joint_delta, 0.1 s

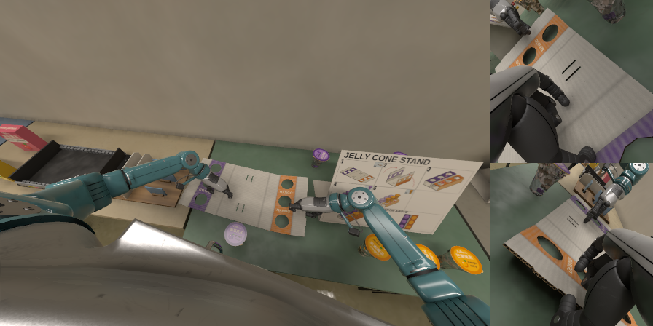R joints 27 27 -42 78 83 -65 -79, 392 -107 32, -2 18 -98, -7 98 18, 21, tips 15 25 103, 16 77 107, 6 44 74. L joints 25 46 -49 84 87 -55 -77, 370 230 11, 1 -1 -100, -5 100 -1, 41, tips 15 -10 118, 15 -90 119, 6 -43 74. Torso joints 398. Base. Head 19 53. Camera 108 24 666, 56 20 -80, 33 -94 0

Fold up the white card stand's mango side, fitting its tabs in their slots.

R493478513432535507420503t500494501i500500500m500500500 L503491491491488500501485t497494498i501504502m500500500 B500500500
